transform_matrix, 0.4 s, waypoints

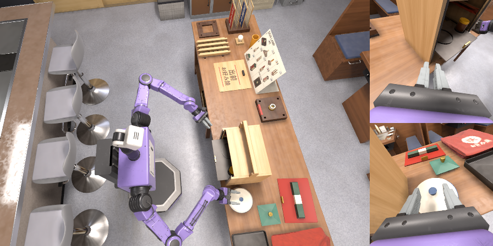R 634 -247 99, 87 -17 -47, -19 -98 0, 56. L 510 240 161, 60 -60 -53, -71 -70 0, 16. Base. Camera 349 -366 1602, 0 41 -91, 100 -8 -4
right matrix: 0.462 -0.191 0.866 0.634 -0.094 -0.982 -0.166 -0.247 0.882 -0.005 -0.472 0.099; gripper: 0.056
left matrix: 0.372 -0.709 0.598 0.510 -0.377 -0.705 -0.601 0.240 0.848 -0.001 -0.530 0.161; gripper: 0.016
base: 0.000 0.000 0.000

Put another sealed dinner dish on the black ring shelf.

right matrix: 0.460 -0.183 0.869 0.671 -0.081 -0.983 -0.164 -0.254 0.884 0.005 -0.467 0.066
left matrix: 0.373 -0.709 0.598 0.511 -0.376 -0.705 -0.602 0.240 0.848 -0.001 -0.530 0.160
